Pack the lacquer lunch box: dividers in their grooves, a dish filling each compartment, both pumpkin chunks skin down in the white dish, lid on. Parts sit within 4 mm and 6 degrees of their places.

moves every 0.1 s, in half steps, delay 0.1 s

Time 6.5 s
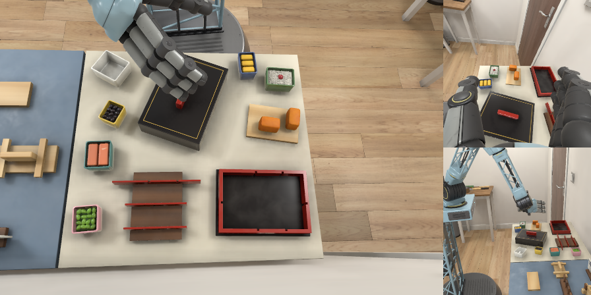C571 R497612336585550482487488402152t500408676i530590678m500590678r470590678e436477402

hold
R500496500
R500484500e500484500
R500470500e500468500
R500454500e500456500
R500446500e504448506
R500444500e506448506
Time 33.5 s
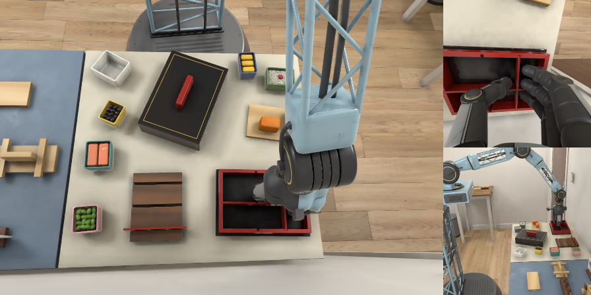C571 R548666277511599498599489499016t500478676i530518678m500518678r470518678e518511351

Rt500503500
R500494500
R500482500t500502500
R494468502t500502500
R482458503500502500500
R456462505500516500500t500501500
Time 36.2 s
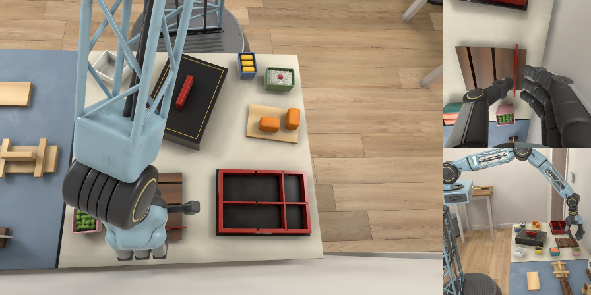C571 R476660260500599489503489401014t500480676i530518678m500518678r470518678e500513348

R500534500502502502500
R500530500t500502500i500497500m500499500r500499500
R500520502500500500500t500506500i500494500m500496500r500495500
R498508500
Rt500505500i500494499m500495500r500495500
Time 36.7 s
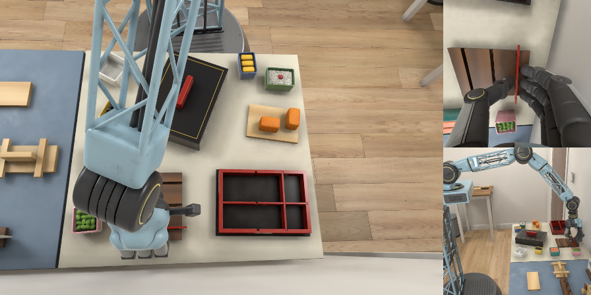C571 R476666260500599490503490401007t500484676i530513679m500515678r470515678e500518347

Rt500505500i500494499m500495500r500495500
Rt500505500i500494500m500495500r500495500
Rt500499500i500499500m500495500r500495500
Rt500501500m500499500r500499500
Rt500509496i500495497m500497498r500496498
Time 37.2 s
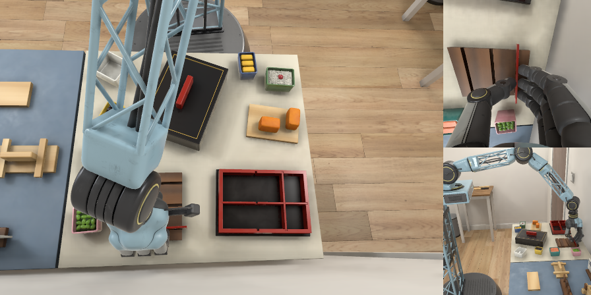C571 R476666260500599490503490401001t500486676i530510679m500510678r470510679e500518347

Rt500517492i500491496m500493496r500493496
Rt500522489i500488495m500490495r500489495
hold
R502494500
R504482500
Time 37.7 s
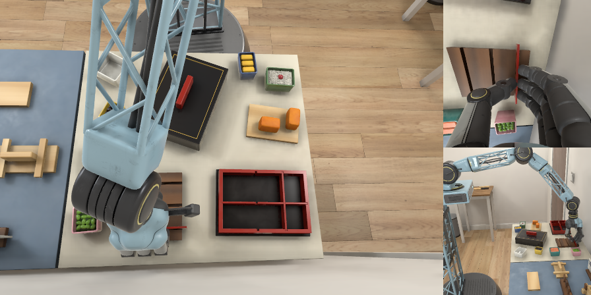C571 R476666260500599490503490401000t500488675i530509678m500510677r470510678e500518347

R514464503498508500500
R525452508500520500500
R547458514500538500500e569468517
R565472519500554500500
R576486524500562502500
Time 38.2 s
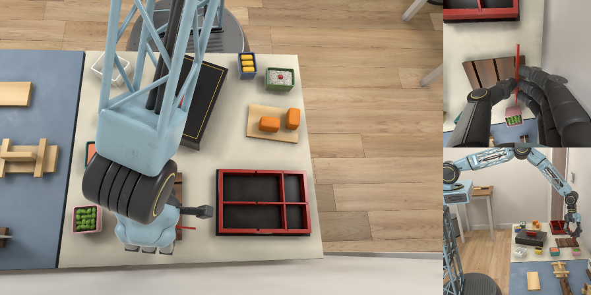C571 R484657262498599489479489403000t500488675i530509678m500510677r470510678e512510350

R574492524500564502500
R574496524500564500500
R574498524500564500500
R577496522500564500500
R576498524500564500500
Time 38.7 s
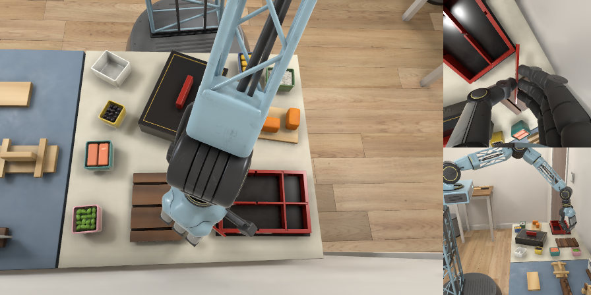C571 R503656268493599492430489430000t500488675i530509678m500510677r470510678e535511357

R576498524500564500500
R574498524500564500500e580528534
R577496522500564500500
R574498524500562500500
R573500522500556500500
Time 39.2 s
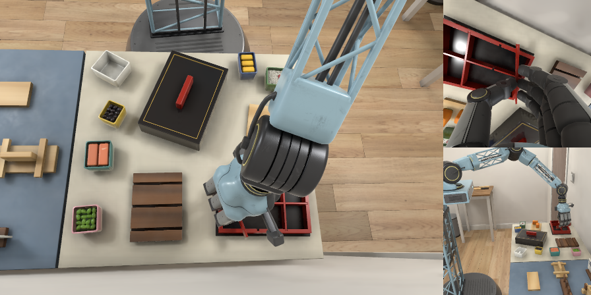C571 R523655275490599497403490478000t500488675i530509678m500510677r470510678e554517366

R567504521500546500500
R547510516500530500500
R527514510
R508512503
R502508500
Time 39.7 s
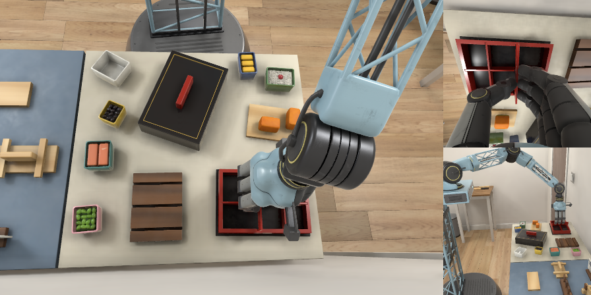C571 R533657278490599499401490501000t500488675i530509678m500510677r470510678e561521370

hold
R500502500
R500502500
hold
R500502500500502500500
hold
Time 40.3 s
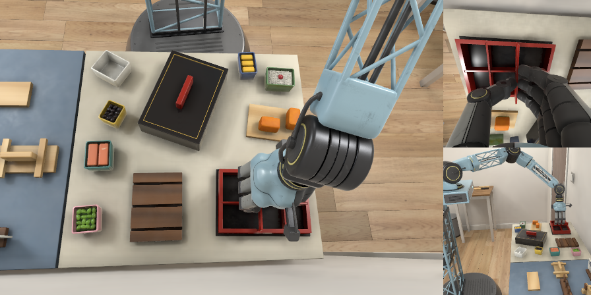C571 R533658278490599499401490501000t500488675i530509678m500510677r470510678e560522370

hold
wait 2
R498500502
R498500502500502500500
R498502502
hold
